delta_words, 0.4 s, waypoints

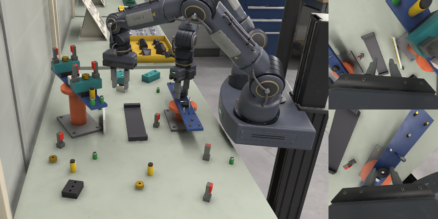R 95 586 1297, 0 100 0, 67 0 75, 39. L -135 504 1175, 0 100 0, -97 0 25, 33. Base. Camera 1536, 2 45 89, 100 -4 0

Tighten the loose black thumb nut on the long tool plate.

R right 0 ccw 1 close 39 L right 0 B500500500
